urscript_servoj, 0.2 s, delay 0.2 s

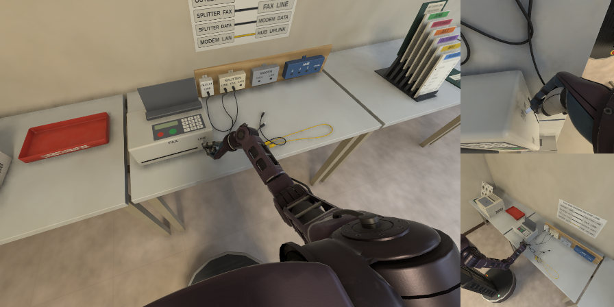R joints 24 14 -13 72 59 -66 145, 580 -77 61, 70 70 -13, -32 15 -93, 0, tips 0 34 103, 15 43 105, 5 38 54, -8 36 48, -18 35 44. Torso joints 685. Base. Head -19 55. Camera 119 -25 655, 54 -18 -82, -32 -95 0
servoj([0.4227, 0.2466, -0.2259, 1.2572, 1.0266, -1.1531, 2.5343])
rq_move(255)
set_thumb([0.000, 0.034, 0.103])
set_index([0.015, 0.043, 0.105])
set_middle([0.005, 0.038, 0.054])
set_ring([-0.008, 0.036, 0.048])
set_little([-0.018, 0.035, 0.044])
set_torso([0.685])
set_base([0.000, 0.000, 0.0000])
set_head([-0.3268, 0.9637])

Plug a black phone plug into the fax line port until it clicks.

set_thumb([0.013, 0.044, 0.102])
set_index([0.016, 0.034, 0.102])
set_middle([0.005, 0.038, 0.053])
set_base([0.000, 0.000, -0.0002])
